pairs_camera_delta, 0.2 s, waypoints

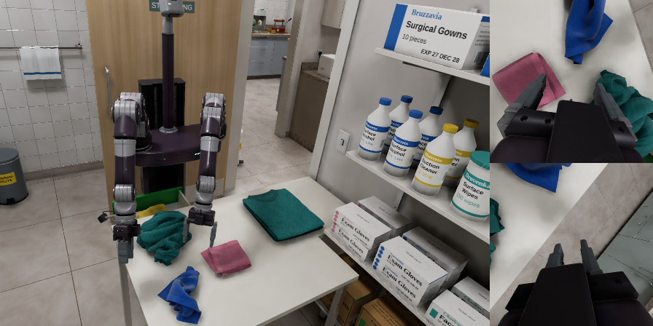R -406 323 1153, -1 100 9, -4 9 -100, 36. L -179 300 1292, -15 98 13, -99 -15 6, 94. Base. Camera 1815, 10 -87 -48

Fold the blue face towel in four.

R: position x=+30 y=+12 z=-16 rotation rx=+8.6 ry=+10.8 rz=-2.0 | L: position x=+0 y=+0 z=+1 rotation rx=+0.2 ry=-0.1 rz=-0.4 | base forward=+1 left=+0 turn_left=+0.0
